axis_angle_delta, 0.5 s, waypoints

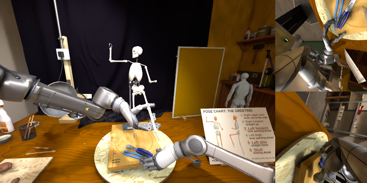R 601 -74 73, 73 43 -53, -60 77 -20, 84, tips 11 4 133, 25 101 135, -4 106 134, -14 97 132. L 579 -72 313, 18 -98 3, 68 15 72, 47, tips 10 -1 134, 25 -83 136, 5 -46 124, -4 -94 135. Base. Head 0 15. Camera 143 0 542, 97 0 -26, 0 -100 0

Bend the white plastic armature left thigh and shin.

right position: 0.0 -0.2 -1.9; rotation: -0.98 -0.14 0.13 4.4; gripper: 7.9; thumb: 0.0 0.0 0.0; index: -0.1 -1.2 0.1; middle: 2.7 0.1 0.2; ring: 0.2 0.3 -0.1
left position: 0.1 0.0 0.0; rotation: -0.05 0.99 0.11 0.6; gripper: 1.7; thumb: 0.5 -2.7 0.1; index: 0.0 0.0 -0.1; middle: 0.0 0.5 -0.3; ring: -0.9 2.0 0.0
base: 0.0 0.0 0.0
